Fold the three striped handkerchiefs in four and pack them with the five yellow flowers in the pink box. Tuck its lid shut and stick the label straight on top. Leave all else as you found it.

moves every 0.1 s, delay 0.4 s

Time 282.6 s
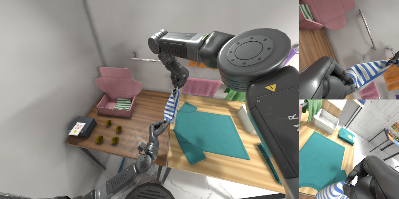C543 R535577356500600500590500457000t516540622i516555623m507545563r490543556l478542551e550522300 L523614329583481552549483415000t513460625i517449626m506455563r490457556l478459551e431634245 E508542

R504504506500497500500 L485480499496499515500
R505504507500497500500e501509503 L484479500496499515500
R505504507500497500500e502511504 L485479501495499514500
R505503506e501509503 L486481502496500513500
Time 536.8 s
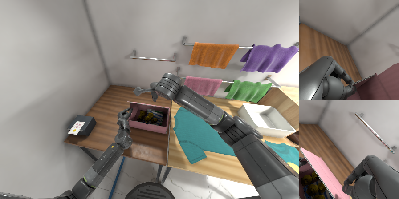C544 R507594352498598517484483597000t514539625i517550625m507544574r490540566l479539559e579585296 L468631366549509587587488452000t516462625i517448626m506455563r490457556l478459551e425632248 E508542

hold
hold
Rt500503499
hold
hold
Ri500501500
hold
hold
hold
hold
Ri500502500
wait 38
Ri500501500
hold
hold
Ri500502500
hold
hold
hold
hold
hold
hold
hold
hold
hold
hold
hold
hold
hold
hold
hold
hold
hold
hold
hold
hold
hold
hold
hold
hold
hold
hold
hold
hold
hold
R499501500
R498503500
R495506500
R494508500
R493509500500499501500
R494509500
R495508499
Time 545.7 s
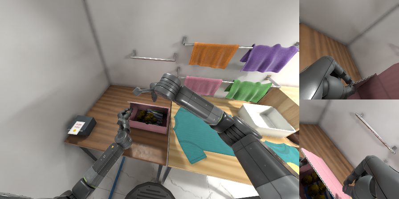C544 R506594352498598517484483597000t514539625i518550625m507544574r490540566l479539559e578585296 L468631366549509587587488452000t516462625i517448626m506455563r490457556l478459551e425632248 E508542

R496508498
R497507496501500500500
R499507494503500501500
R499507492505500501500i500501500
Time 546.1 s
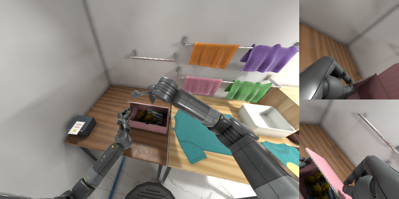C544 R503598352497598517483483597000t514539625i518550625m507544574r490540566l479539559e577587295 L468631366549509587587488452000t516462625i517448626m506455563r490457556l478459551e425632248 E508542

R499508491506500501500t501503499r500500499
R499508490506500501500
R499509490505500501500l500500499
R500511492505500501500t501503499m500500499e507508493
